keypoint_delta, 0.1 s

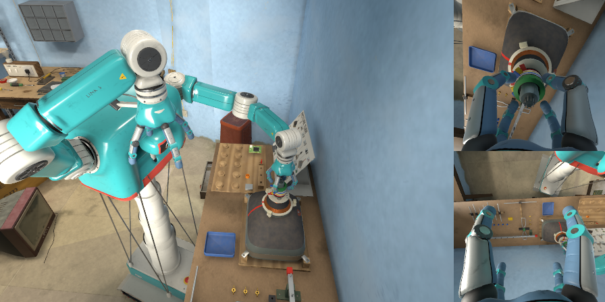R -150 388 492, 0 100 0, 80 -1 60, 126, tips 0 -73 123, 72 0 123, 0 72 123, -72 0 123. L 197 772 742, -1 100 0, 53 0 85, 58, tips 0 36 123, 36 0 123, 0 -36 123, -36 0 123. Base. Camera 1806, -1 63 77, 100 1 0

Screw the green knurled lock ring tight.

R500500500 L500501499463498509537500495t500500500i500500500m500500500r501500500 B500500500
